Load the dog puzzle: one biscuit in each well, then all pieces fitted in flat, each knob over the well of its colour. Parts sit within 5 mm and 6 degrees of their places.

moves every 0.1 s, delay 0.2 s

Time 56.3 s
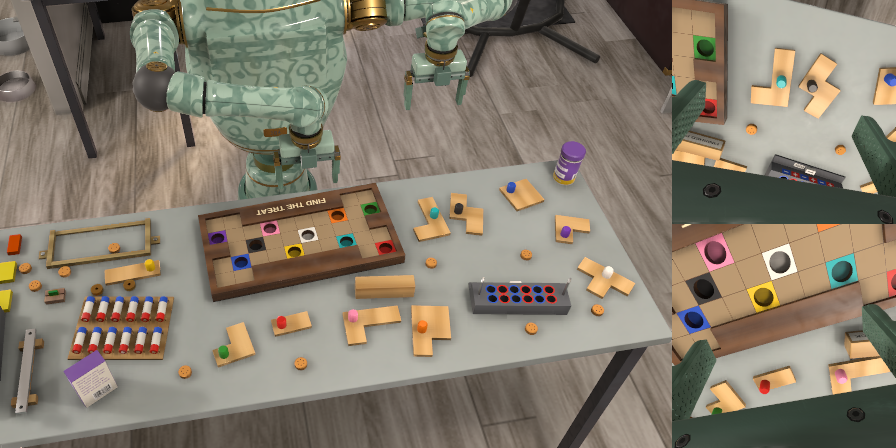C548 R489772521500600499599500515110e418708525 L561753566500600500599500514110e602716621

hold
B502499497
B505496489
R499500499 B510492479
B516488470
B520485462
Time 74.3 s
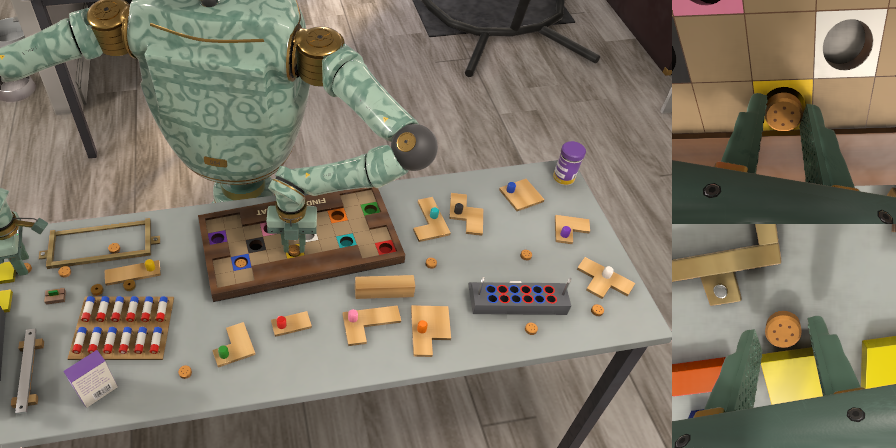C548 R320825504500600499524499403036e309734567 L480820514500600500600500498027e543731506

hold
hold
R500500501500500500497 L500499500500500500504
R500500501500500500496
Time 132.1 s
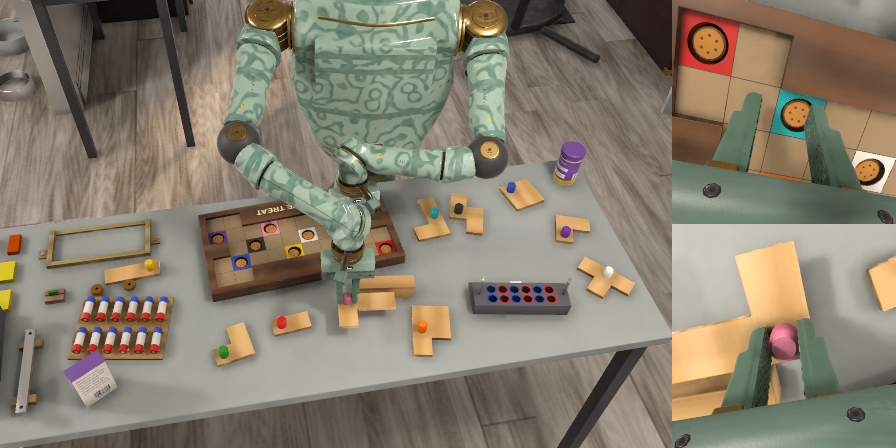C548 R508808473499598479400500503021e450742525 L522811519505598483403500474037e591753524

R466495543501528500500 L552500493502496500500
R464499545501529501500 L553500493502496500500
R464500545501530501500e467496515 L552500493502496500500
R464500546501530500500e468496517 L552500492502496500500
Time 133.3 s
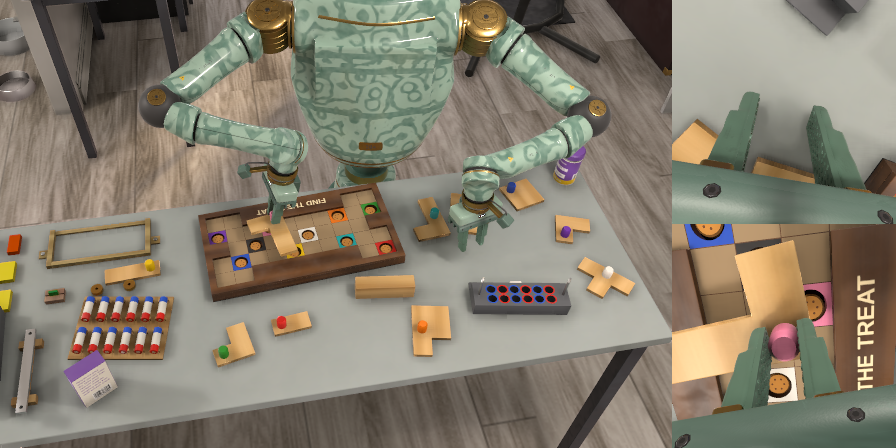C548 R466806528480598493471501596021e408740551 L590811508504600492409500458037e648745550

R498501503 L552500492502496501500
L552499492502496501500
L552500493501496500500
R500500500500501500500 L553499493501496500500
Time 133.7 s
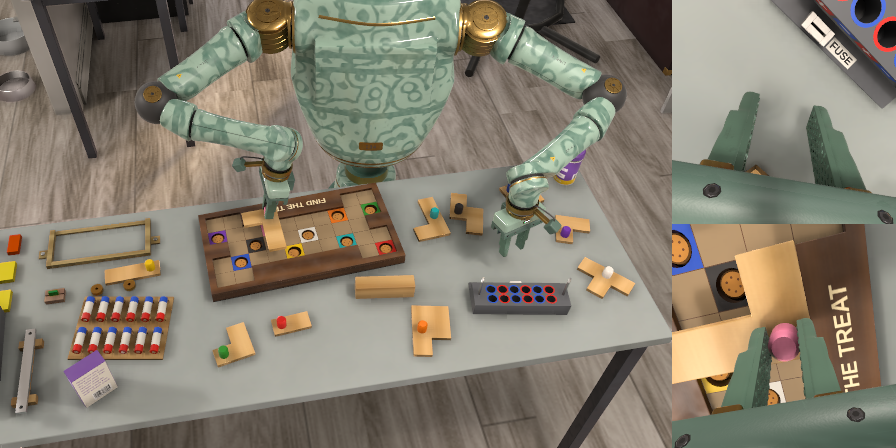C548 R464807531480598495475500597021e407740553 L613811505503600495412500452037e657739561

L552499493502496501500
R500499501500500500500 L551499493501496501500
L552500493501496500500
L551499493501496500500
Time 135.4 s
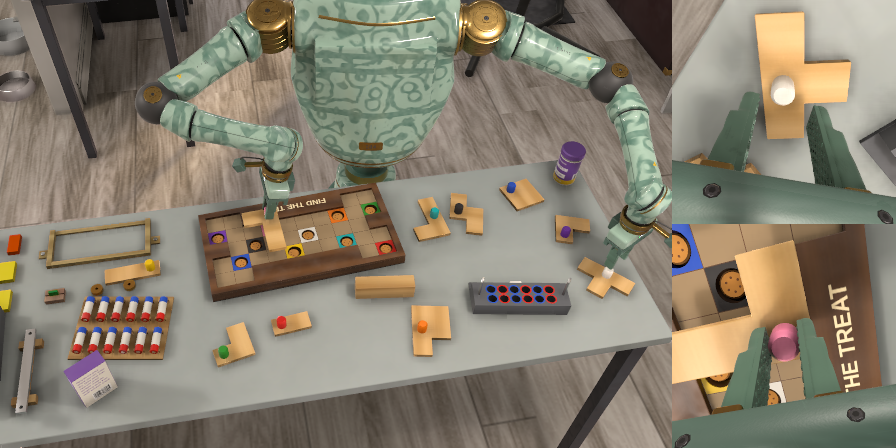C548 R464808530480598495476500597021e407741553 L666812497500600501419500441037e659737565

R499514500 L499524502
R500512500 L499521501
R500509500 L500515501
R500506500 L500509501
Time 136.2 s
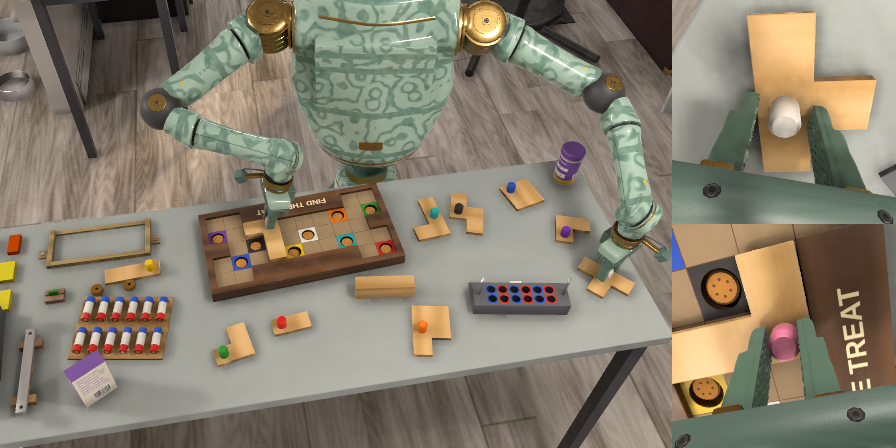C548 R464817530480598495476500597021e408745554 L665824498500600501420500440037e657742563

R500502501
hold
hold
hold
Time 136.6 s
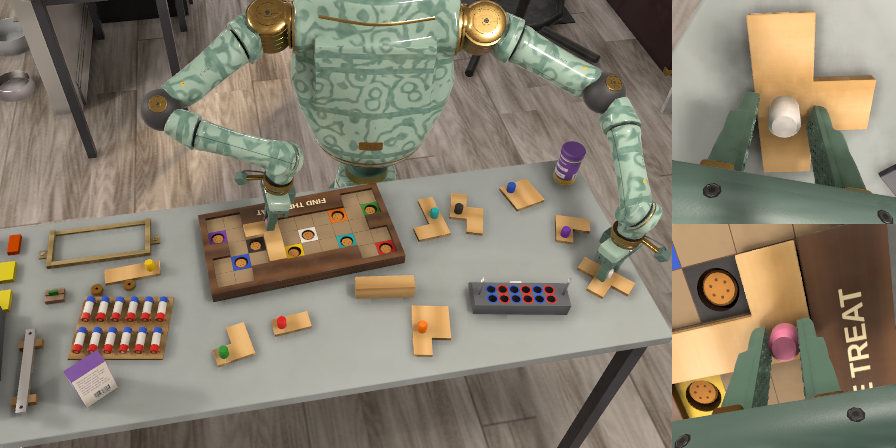C548 R464818530480598495476500597021e408746554 L665824497500600501420500440037e657742563

R500500500500500500509 L500500500500499500463
hold
L500499500500500500500
hold
R499497500 L500496500
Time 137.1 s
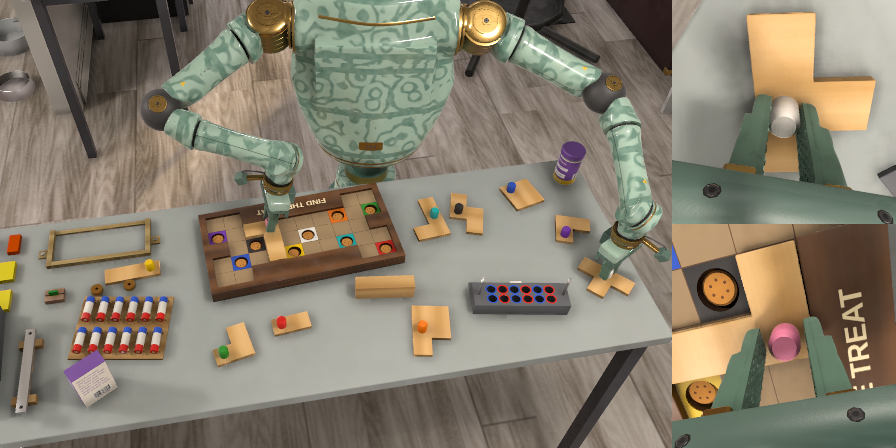C548 R464818530480598495476500597030e408746554 L665824497500600501420500440020e657742563

R499491500 L499491501
R500482499 L494480502500498500500
R501472496500499500500 L486466503500494500500
R502474486500496500508 L475462504500490500500
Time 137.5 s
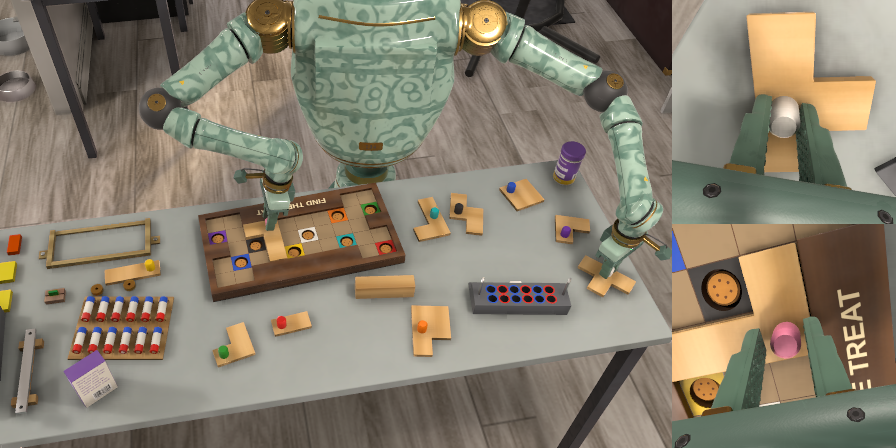C548 R464814530480598495476500597030e408744554 L664820498500600500421500439020e658740565

R504484472500493500500 L464466505500486501500
R506494460500491500500 L455478506501482501500e503488502
R507498452500489500500 L450490508501480501500
R508500449500488500500 L448497508501479500500
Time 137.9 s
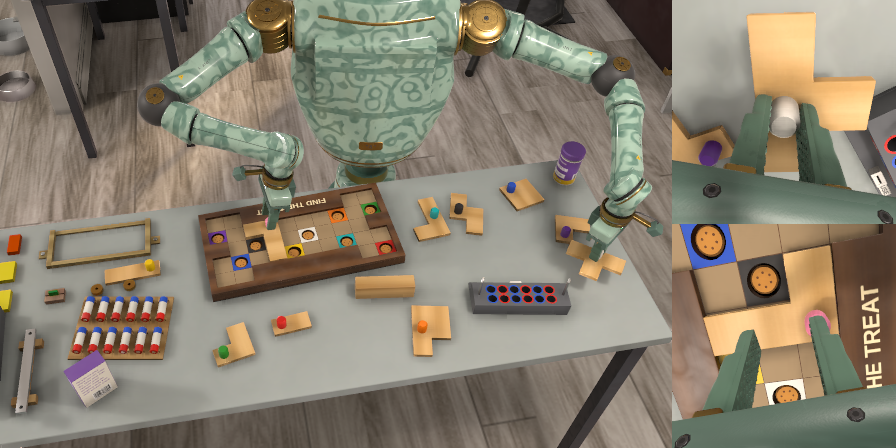C548 R466806519480598493467500594038e410740549 L650806500500600500435500424020e661734568

R508500448499488500500 L447500509500479501500
R508501447499487499500 L446500509500479501500
R508504448499487499500 L447500509501479501500
R508506448499488500500 L447500508501479500500
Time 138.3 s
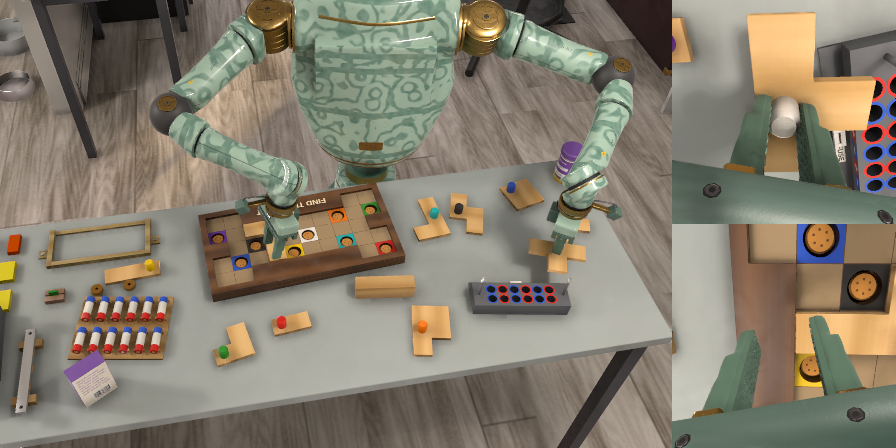C548 R469806496482598490450500586038e419739540 L627805504500600500462500407020e660734566

R508507447499488500500 L448500508500479500500
R508507449499488500500 L447500508500479500500
R507506455499489500500 L447500509500479501500
R505504466499491500500 L447499509500479501500
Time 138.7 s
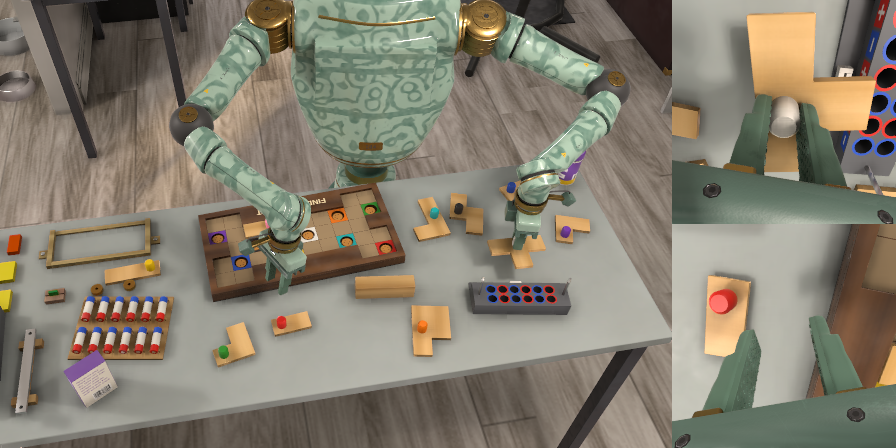C548 R472809473484598487435499576038e432740531 L604806508501600501493501400020e654738557

R503502480499494500500 L448500509500479500500
R501501491 L448500509500479500500
L447499509500478500500
R500500500499500500500 L447499509500478500500e466502468
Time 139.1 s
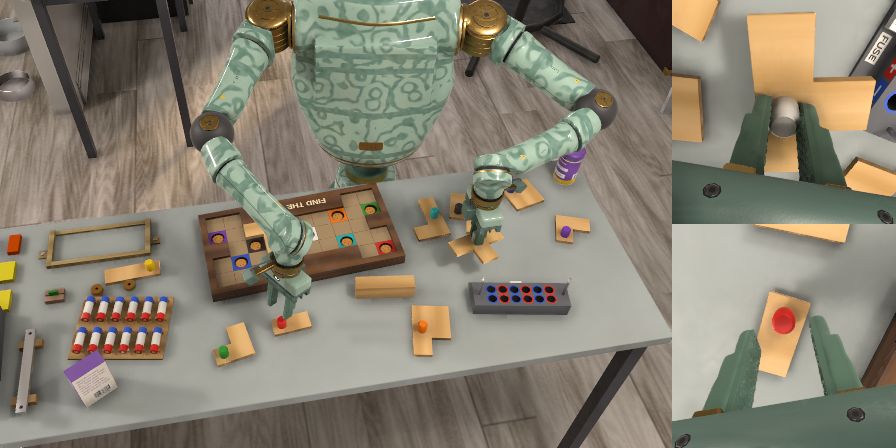C548 R473810462485598486428499570038e441740528 L581806511501600500525500403020e644742544

L448499508500479501500
L448500508500479501500
L448500509500479500500
L448499509500479500500
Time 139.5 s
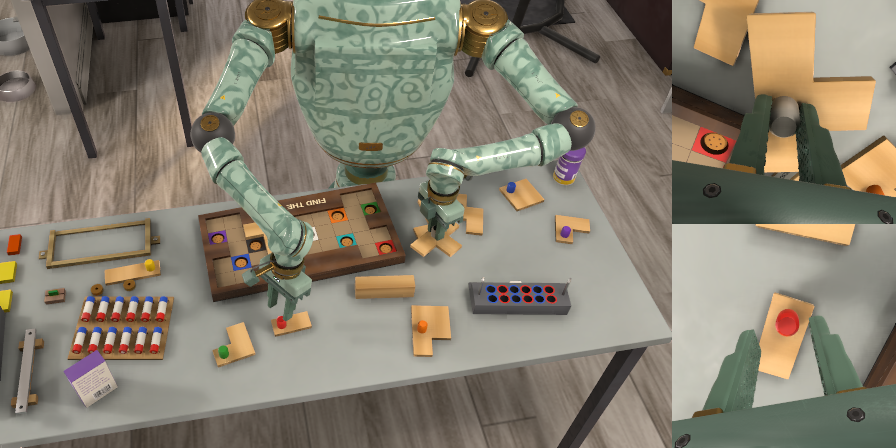C548 R474811462485598485428500570038e440741528 L558806515500600501554501416020e627743531

L448499509500479501500
L449499509500479501500
L449500509500479500500
L448500508499479500500
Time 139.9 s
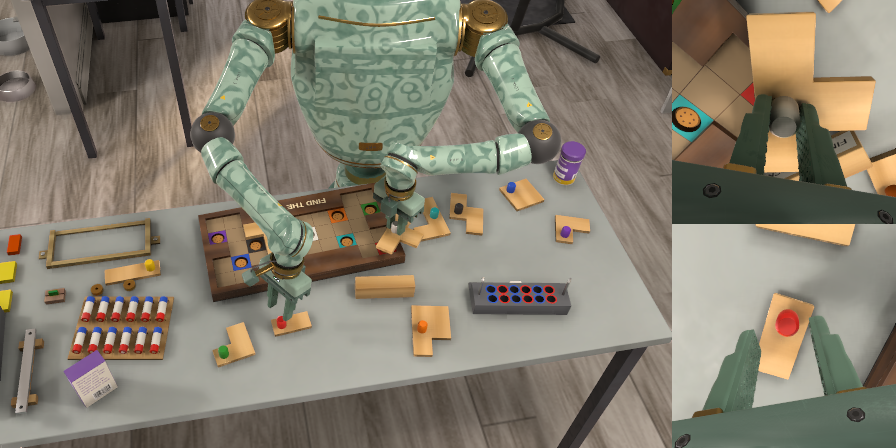C548 R473811462485598485428500570038e440741528 L535806519501600502578501438020e606742522

L448499509499479501500e450500496
L449499509499479501500e451501500
L449501509500479501500
L450502508500480501500
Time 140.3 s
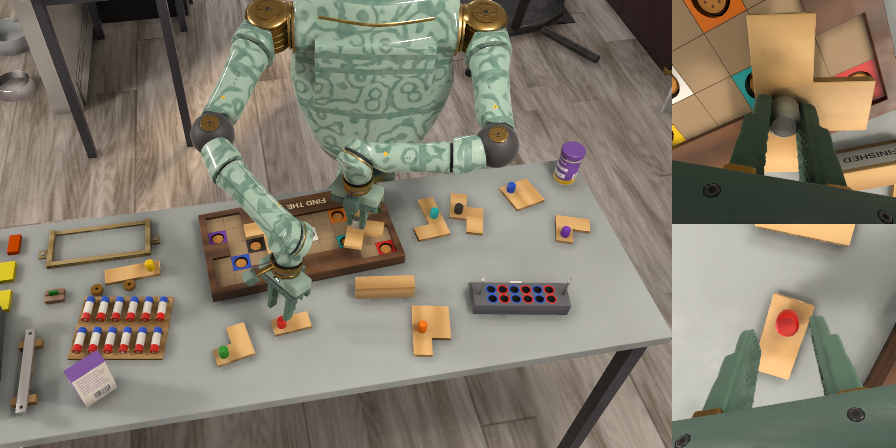C548 R473811462485598485428500570038e440741528 L512806523501600501594499465020e583742520

L452503508499481501500
L462503506499484501500
L475503504500489501500
L487503502500494501500
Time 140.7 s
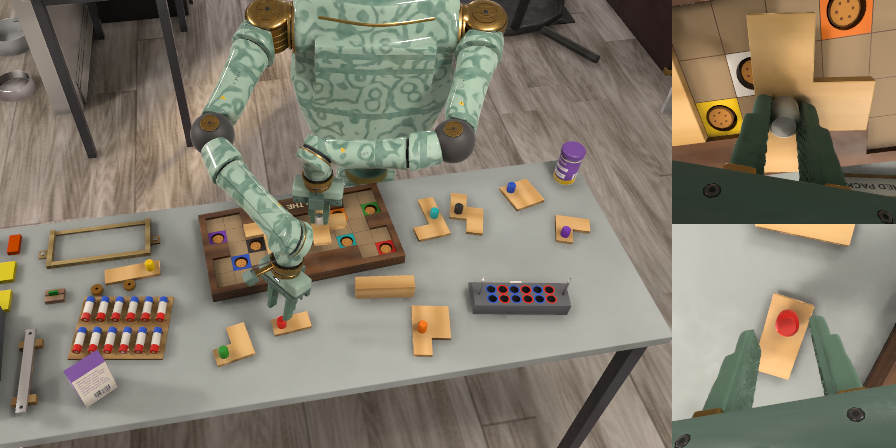C548 R473811462485598485428500570038e440741528 L492808526501600501600499493020e563741524

hold
hold
L501500500
hold
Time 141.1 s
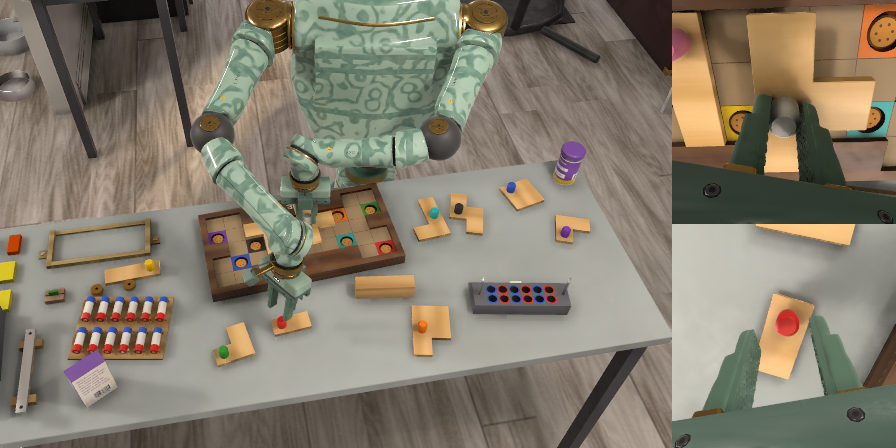C548 R474811462485598485428500570038e440741528 L489809527500600501600500498020e560742525

hold
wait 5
R500507500 L501504501
R500515501 L501509501
R500521501 L501512501
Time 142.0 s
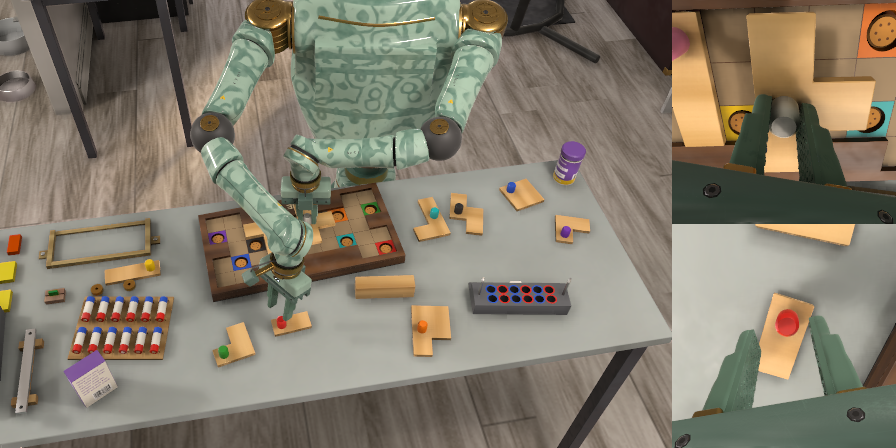C548 R473811462485598485428500570038e441741528 L489809527500600501600500498020e560742525

R500523501 L500512501
R501520500 L500511501
R500515500 L500508501
R500508501 L500506500
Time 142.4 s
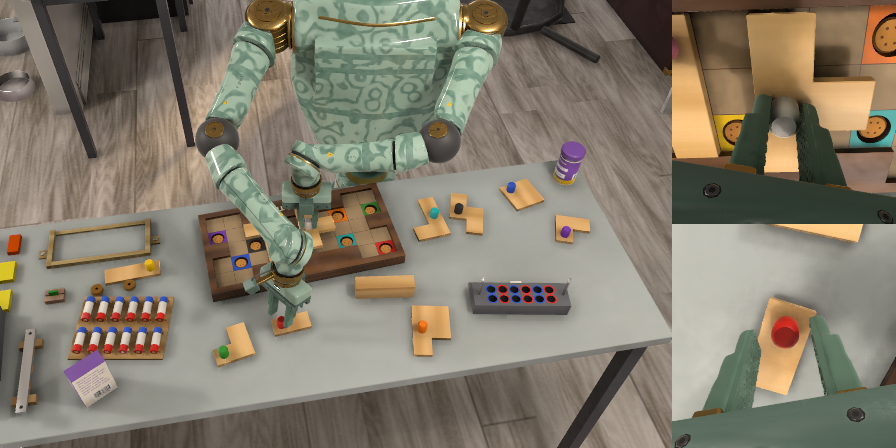C548 R473820462485598485428500570038e443747528 L489814527500600502600500498020e559746527

R500503501 L500505500
L500504501
R501500500 L501503501
L501503500
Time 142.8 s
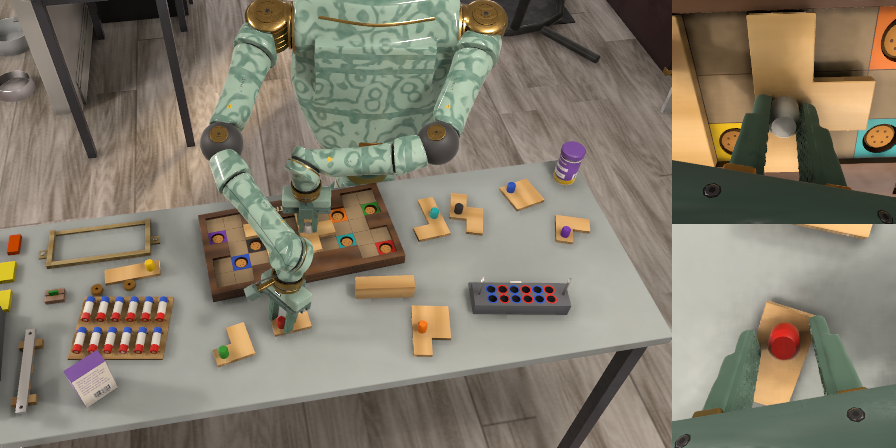C548 R473824462485598485428500570038e444748529 L489817527500600502600500498020e559747527

L500502500
hold
hold
hold
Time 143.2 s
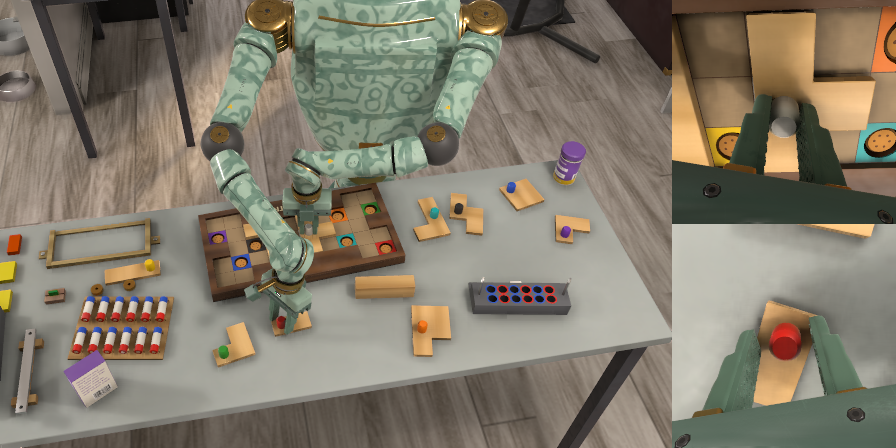C548 R474824462485598485428500570038e444748529 L489819527500600501600500498020e559748528

R500499501500500500462 L500500501500500500510
hold
hold
R500500500
L501496500
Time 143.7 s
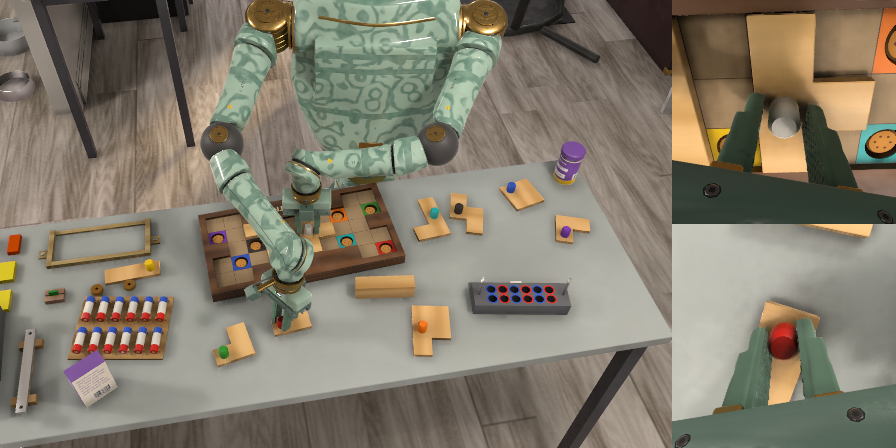C548 R473824462485598485428500570020e444748529 L489819527500600502600500498030e559748528

L500490500
L501482499
L503473497
L511474490499502500507
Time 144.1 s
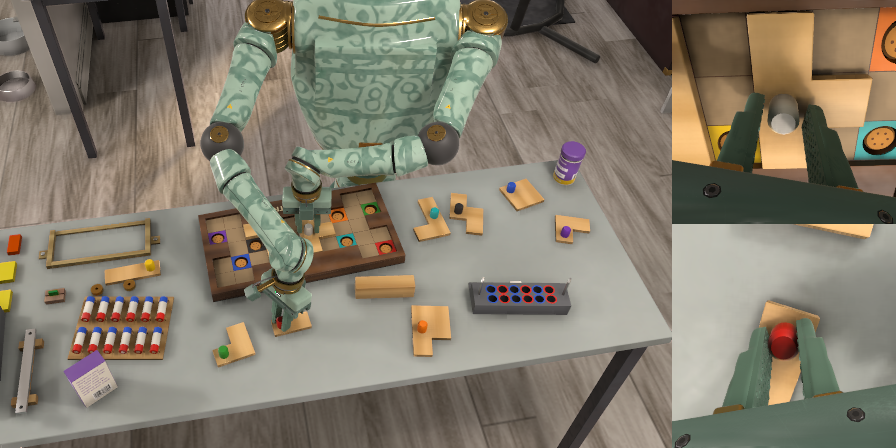C548 R473824462485598485428500570020e444748529 L489816527500600502600500498030e560745526

L520484480498505500500
L529494470497507500500
L534498465497508500500
L536499463497509500500e536505494
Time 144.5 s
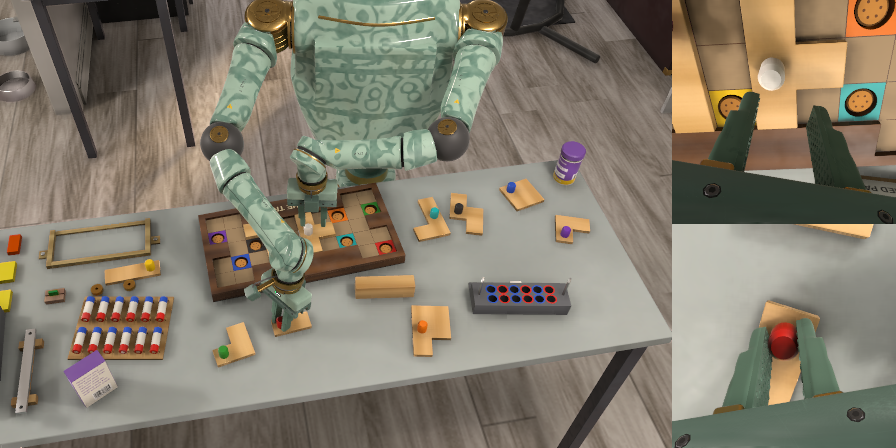C548 R473824462485598485428500570020e444748529 L495807520500600499600500493037e568740522

L538500461497509500500e536506496
L538500462497509501500
L537500463497509501500
R500496501 L537500462496509500500
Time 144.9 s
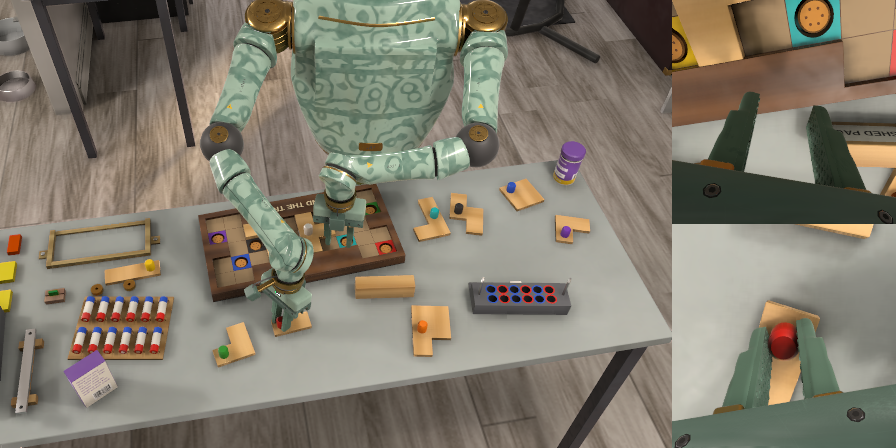C548 R473824462485598485428500570020e444748529 L511807503498600494598501480037e584742520

R501490501 L537500462496509500500
R505479504500496500500 L536501463497509501500
R512465510500491500500 L537503463497509501500
R521461518500485500500 L537505463496509501500
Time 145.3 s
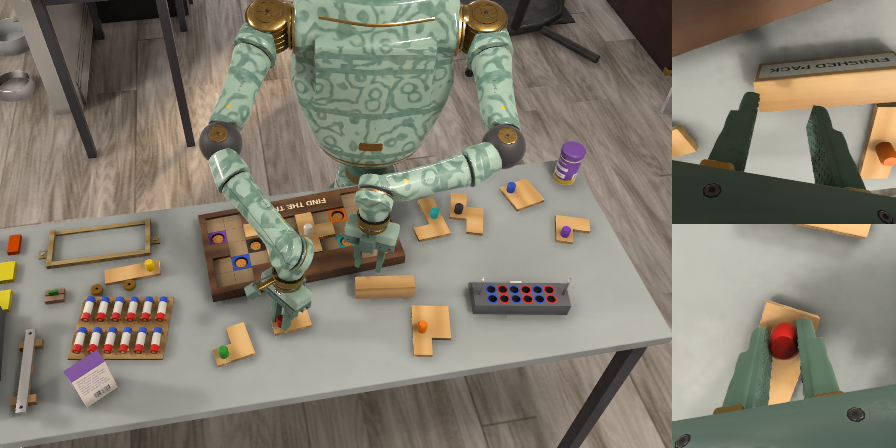C548 R474821463485598485428500569020e442746529 L527807486495599490594501466037e597743520

R530466526501478500500 L537506462496509501500
R537478532501473500500 L535506464496509502500
R540490534501471500500 L531506469497508502500
R543497536500470500500 L524504476498506501500
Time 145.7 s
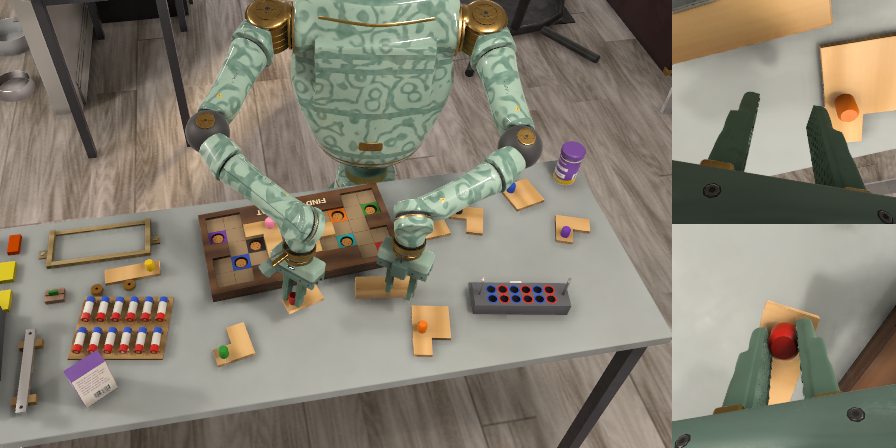C548 R485806471490598481412500547020e437738528 L543809469492599486589501454037e604746522

R544499537500469499500 L513501486498504500500
R543500537501469500500 L505500494
R543500537501469500500
R543500537500469500500e519497493
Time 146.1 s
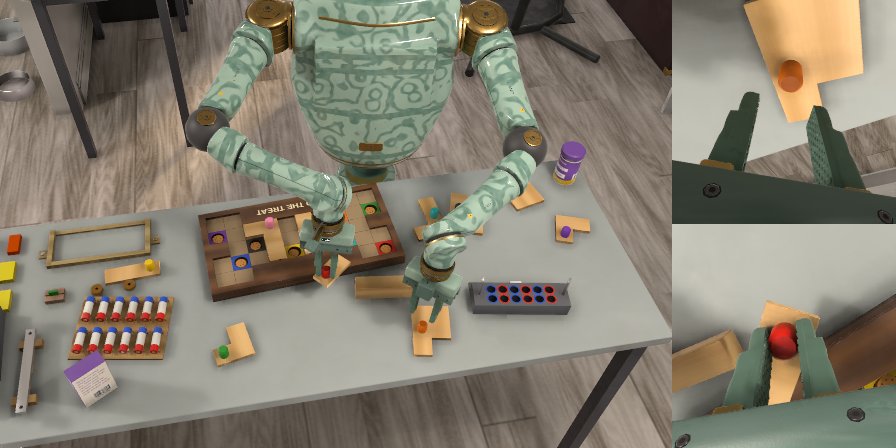C548 R503805487499598479400500503020e440737527 L552811460489598484585501447037e605746523

R543501537500470499500e522497493
R542502536500470499500e524500494
R540503535500471500500
R533504530500476500500
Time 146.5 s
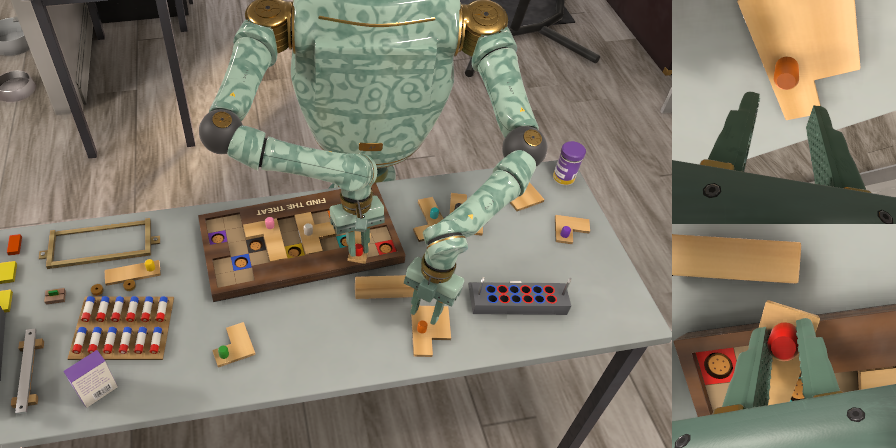C548 R523806502508598480409499458020e450736524 L552811460489598484585501447037e605746523

R522503519501484500500
R512502511501492500500 L500499500
R504501504500497499500
R501501501
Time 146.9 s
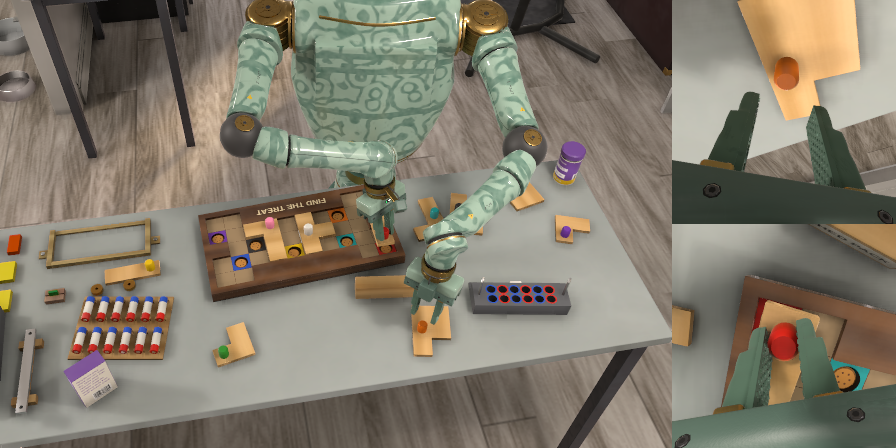C548 R535807513513598484427499432020e458737522 L552811460489598484585501447037e605746523

hold
hold
hold
R499504501 L500507501
R499509501 L500516502
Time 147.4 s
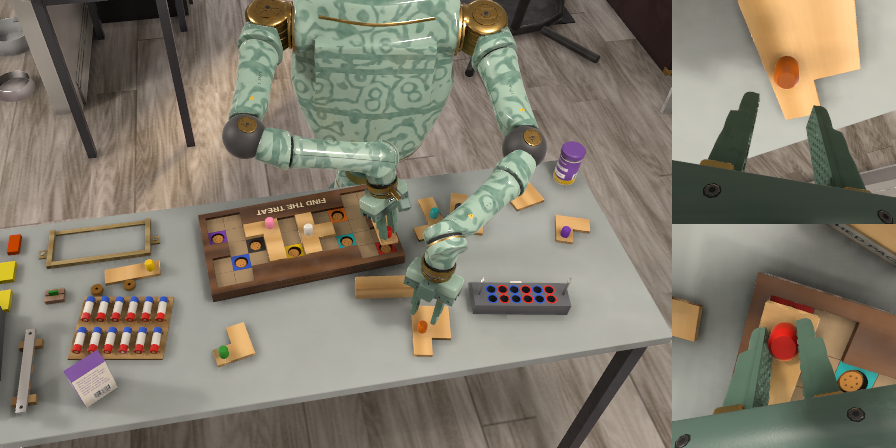C548 R536808514514598484428499431020e458737523 L552811460489598484585501447037e605746523

R500513501500501500500 L500521502
R500513501 L500522501
R500511501 L500520502
R500509501 L500515501
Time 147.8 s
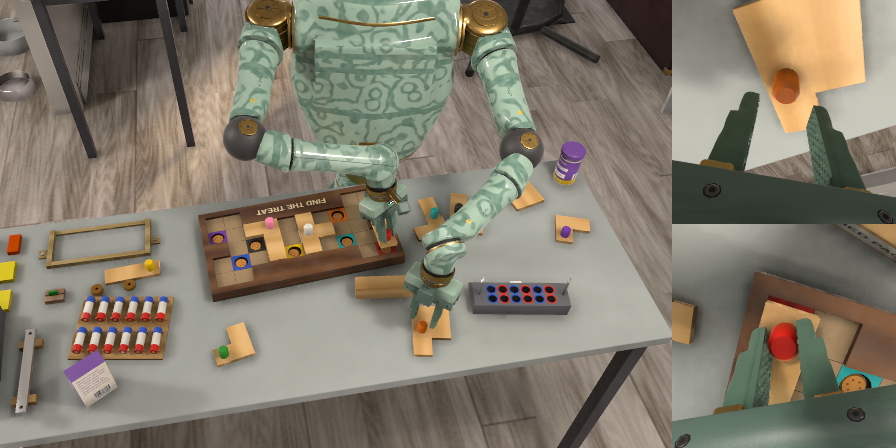C548 R536812514514598484427499431020e458741523 L552818460489598484585501447037e603750524

R500507500 L500509501
R500505500 L500503500
R500504501
R500503501
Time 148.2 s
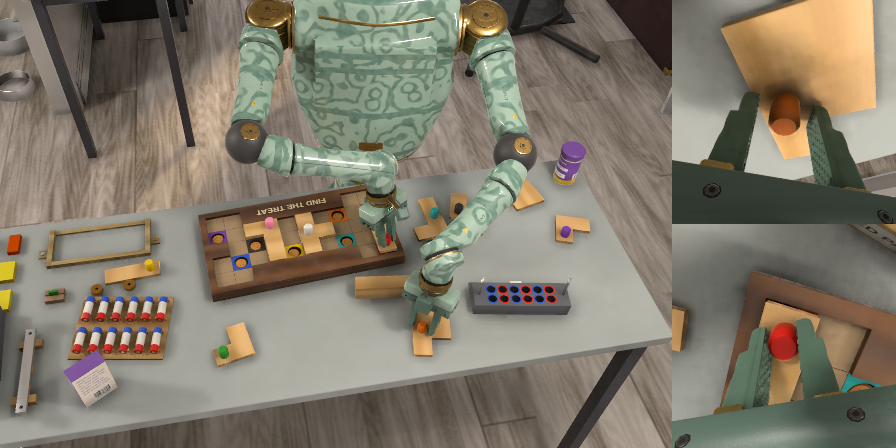C548 R536816514514598484427499431020e459743524 L552824461489598484585501447037e601753525

R500503500
R500502500
hold
hold
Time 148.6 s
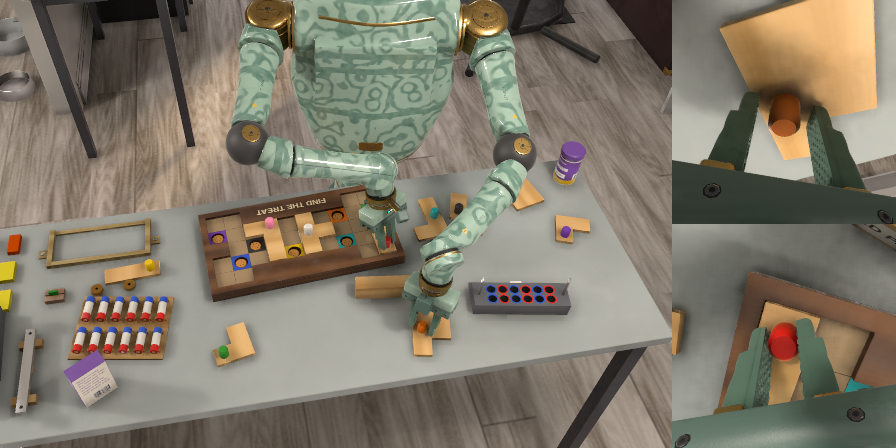C548 R536818514514598484427499431020e459744524 L552824461489598484585501447037e601753525

hold
R500500500500500500510 L500500501500500500463
hold
hold
hold
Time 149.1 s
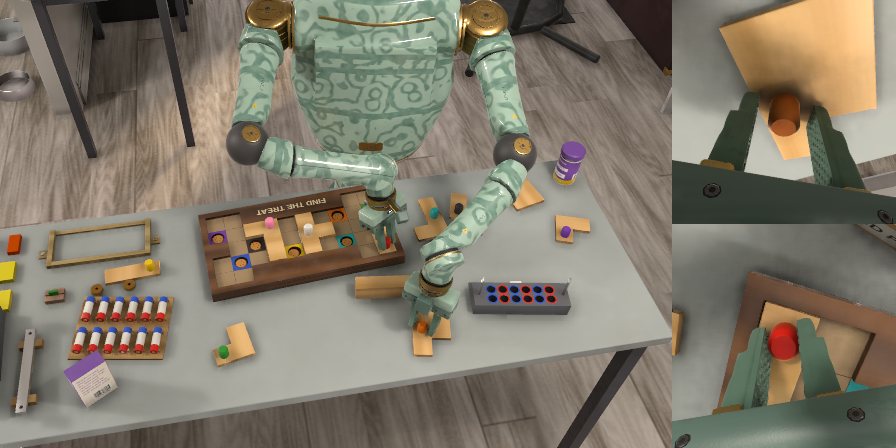C548 R536818514514598484427499431030e459744524 L552824461489598484585501447020e601753525

R500496501
R500490501
R498479500
R494466499500500501500
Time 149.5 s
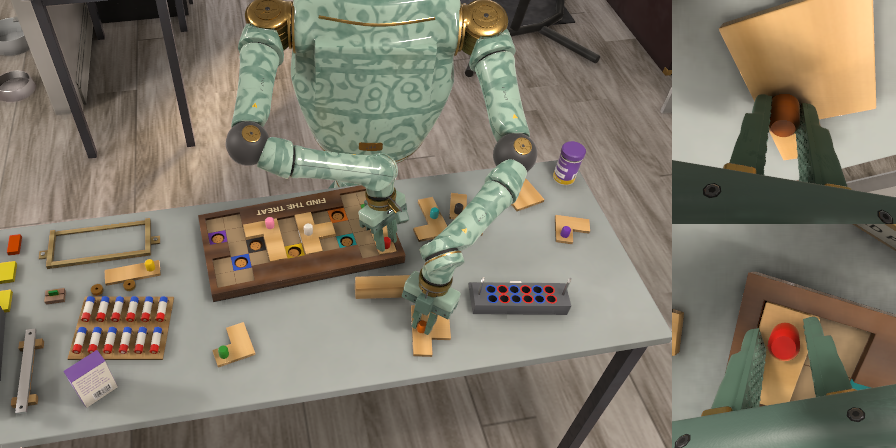C548 R536817514514598484427499431030e458743524 L552824461489598484585501447020e601753525

R484464496 L500496500
R471473493502500502500 L500490501
R459485490503500502500 L496478506500503500500
R451494488503500503500 L491464515500507500500
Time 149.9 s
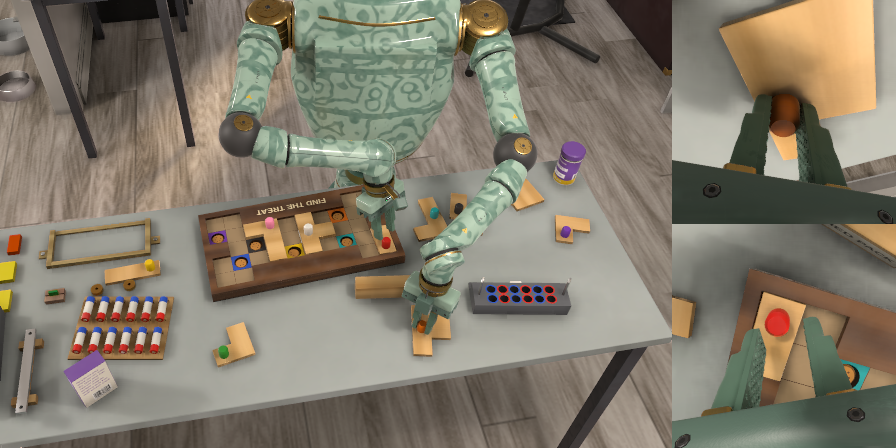C548 R531804513513598484427499431030e451733523 L553823461489598484585501447020e602752524

R447498487503500503500 L485460525501511500500
R447500488503500503500 L480466535501516500500e516485499
R448500488503500503500 L476479543501519500500e512491500
R447500486503500503500 L473491548501521500500e507498502
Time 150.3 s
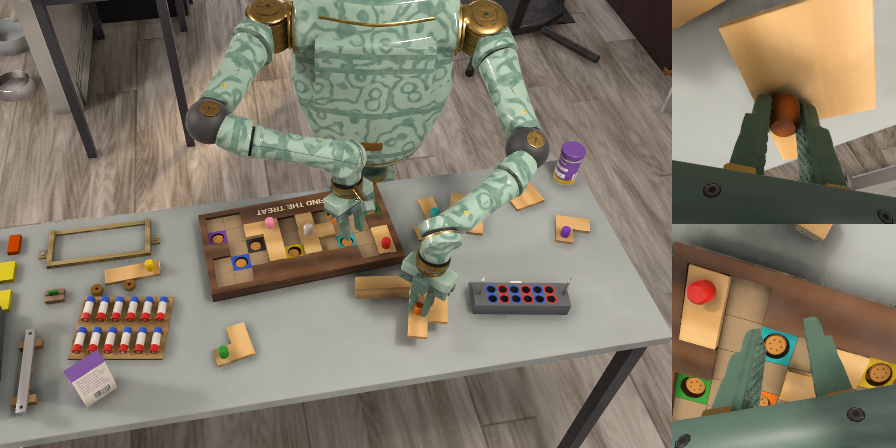C548 R509801507510599489427499431030e433729529 L548809469487598485577501436020e610746524

R447500486503500503500 L472497550501523500500
R447500487503500503500 L471499551501523500500
R447499487502500503500 L471500551501523500500
R448499487502500503500 L471500551501523500500
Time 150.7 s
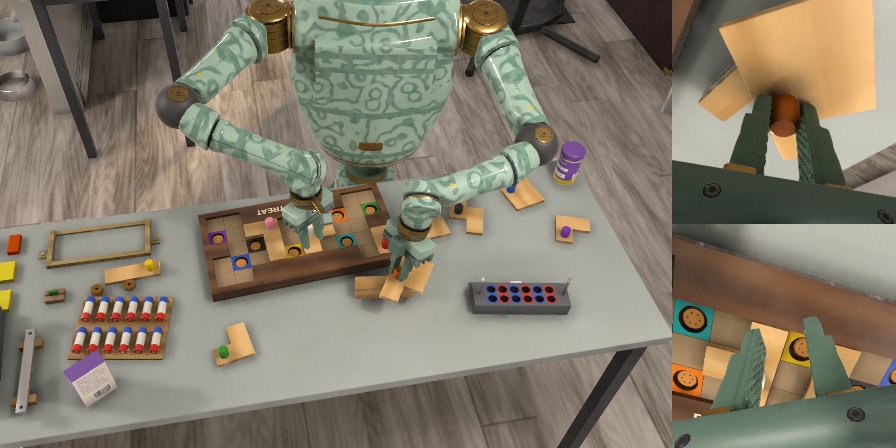C548 R486801502506600493427500431030e419726538 L536805489483598490553501415020e611746524

R451500488503500503500 L472501551501522500500
R455499488503500503500 L472500550500523500500
R465499491502501503500 L472500550500523500500
R479500496 L473501550501522500500
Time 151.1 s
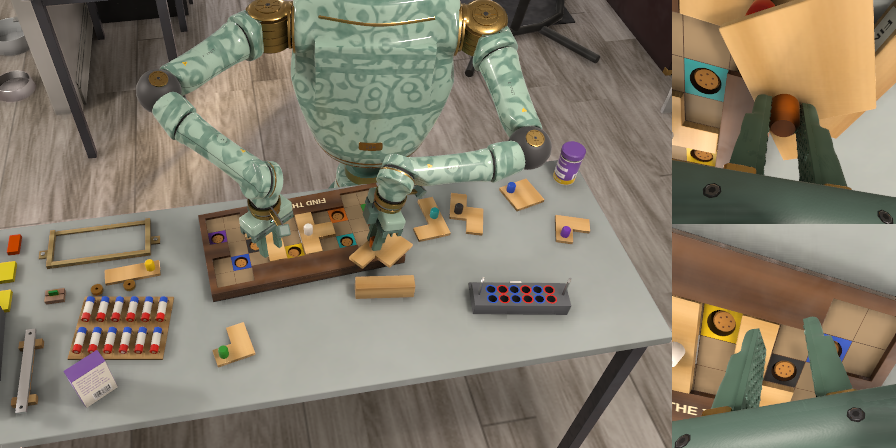C548 R463801496502600497428500431030e411724545 L524805511480598497521501402020e605748523

R491500498500500501500 L474502549501521500500
R497499499 L475503547500521501500
L479504539500518501500
L486503526500512500500
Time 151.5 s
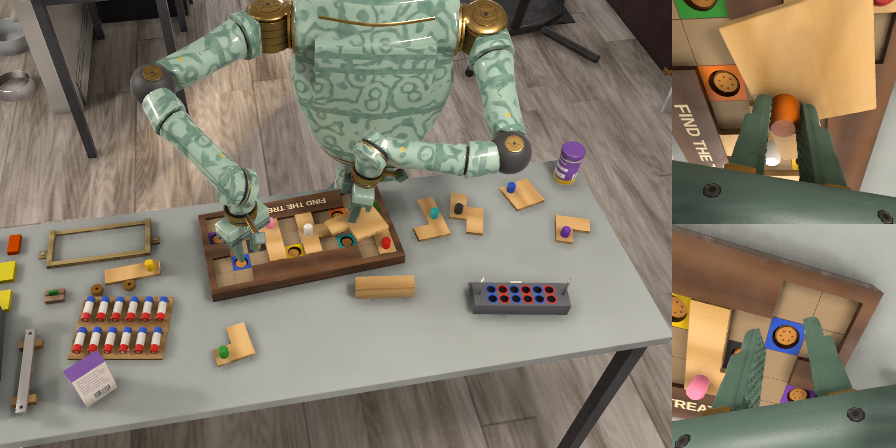C548 R455801494500600499427499431030e410723546 L512806533480598503488501401020e593751523

L492502515500506500500
hold
L500500501
L501500500500500500500
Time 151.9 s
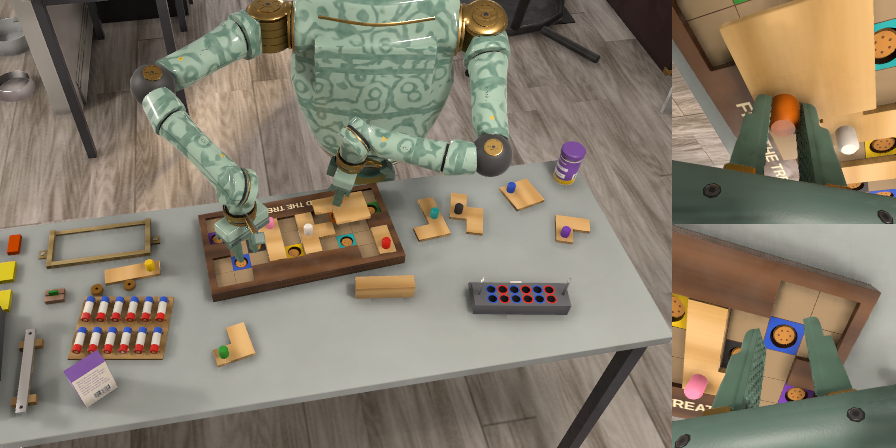C548 R455801494500600499427499431030e410723546 L507807543480598506472501404020e588753523

L500500500
hold
hold
L501505500
L501510500
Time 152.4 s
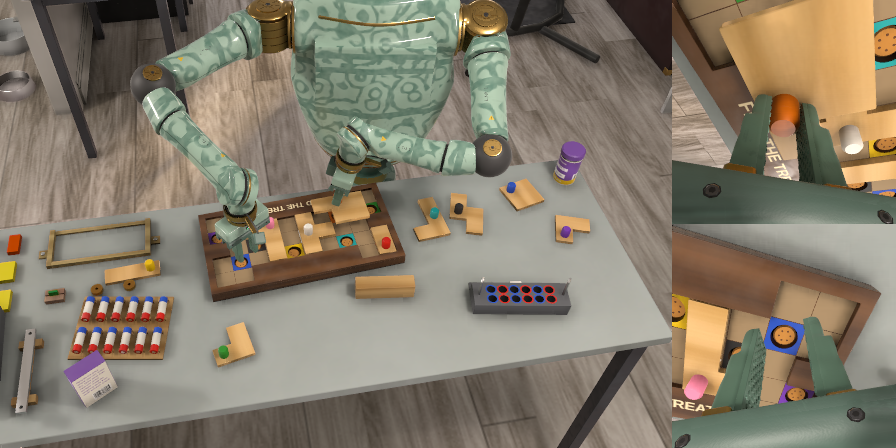C548 R455801494500600499427499431030e410723546 L507807543480598506472501404020e588753523

L501513500e502512506
L500514499
L500512500
L500509500
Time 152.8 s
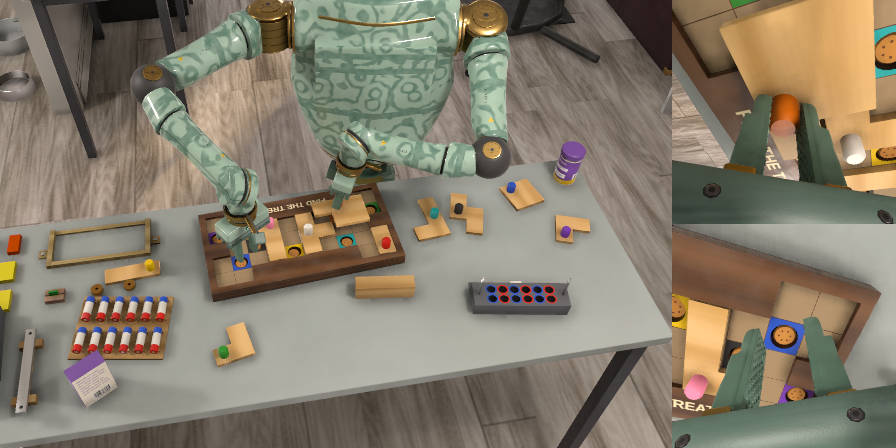C548 R455801494500600499427499431030e410723546 L507812543480598507472501404020e588757526

L501507500
L500505500
L500504500
L500504501
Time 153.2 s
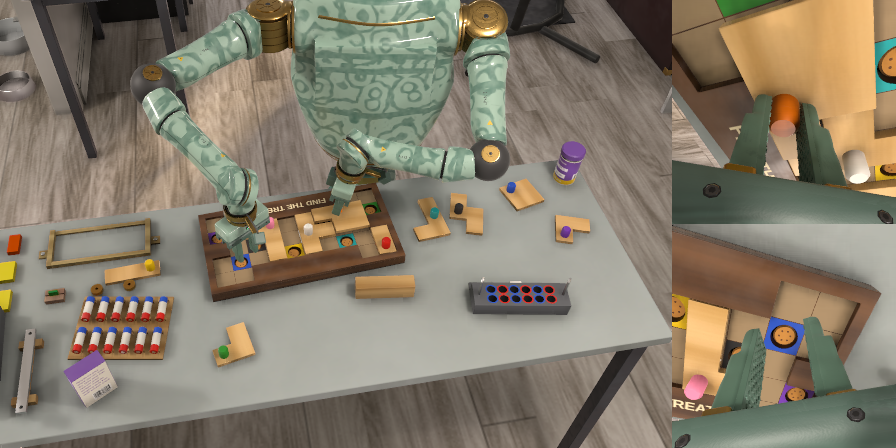C548 R455801494500600499427499431030e410723546 L507816542480598506472501404020e589759527

L500503501
L500502501
hold
hold
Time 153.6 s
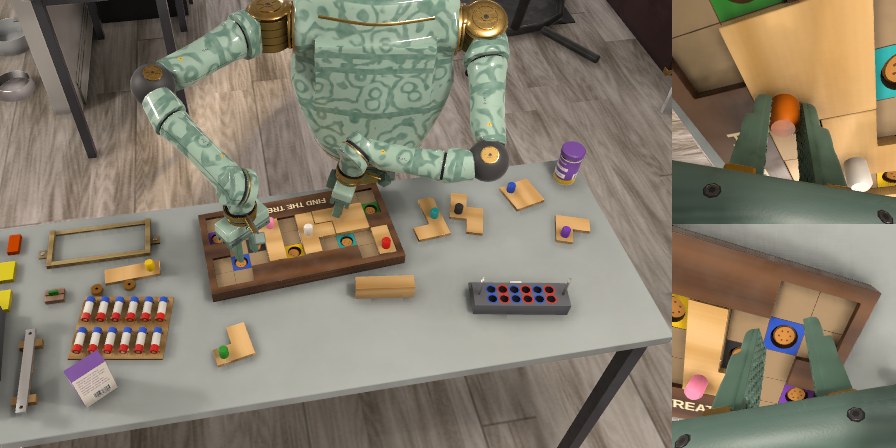C548 R455801494500600499427499431030e410723546 L507818543480598506473501404020e589760527

hold
L500500500500500500510
hold
hold
hold
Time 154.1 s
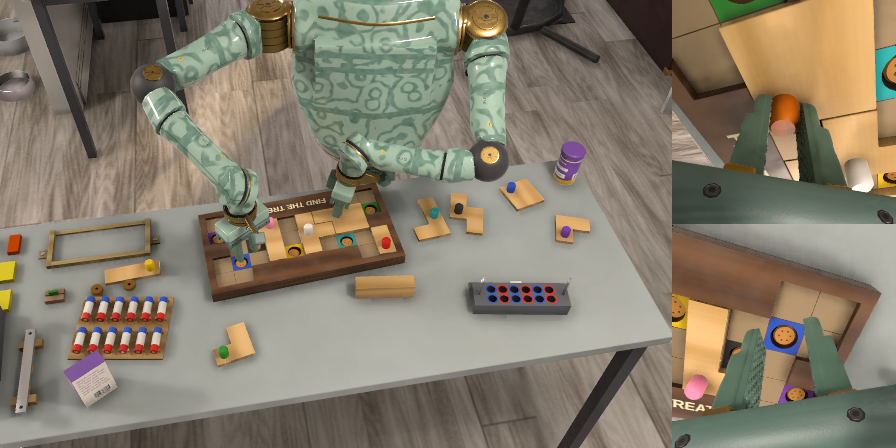C548 R455801494500600499427499431030e410723546 L507818542480598506473501404030e588760527

L501496501
L501491501
L501483499
L503473497500500499500
